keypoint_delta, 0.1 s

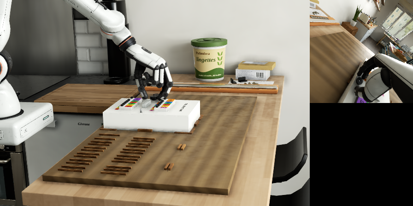R -24 443 1832, -1 100 0, 99 1 -17, 36, tips 21 38 176, 34 95 178, 9 95 178, -14 57 94, -30 55 84. Base. Camera 544, -1 25 97, 100 4 0

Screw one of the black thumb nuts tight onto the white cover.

R500500497500500497502499511t500500500i500501499m500501500r500500500l500500500 B500500500
